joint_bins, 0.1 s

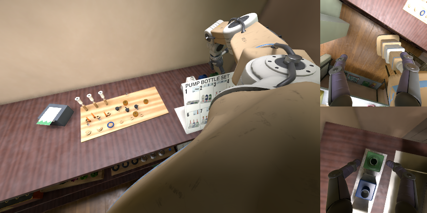R joints 82 69 -120 37 -61 -1 -94, 234 -813 949, -16 -44 -88, -94 34 0, 62, tips 0 -40 146, 0 39 146. L joints 154 29 -133 97 -84 52 -131, 355 310 1280, 0 0 -100, 0 -100 0, 126, tips 0 75 146, 0 -74 147. Torso joints 607. Base. Head -48 53. Camera 65 -58 1468, 40 -44 -80, -74 -67 0

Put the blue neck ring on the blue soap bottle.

141 135 133 155 113 112 137 137 128 128 128 128 128 128 128 128 128 128 128 128 128 255 128 128 128 128 128 128 128 128 128 128 128 128
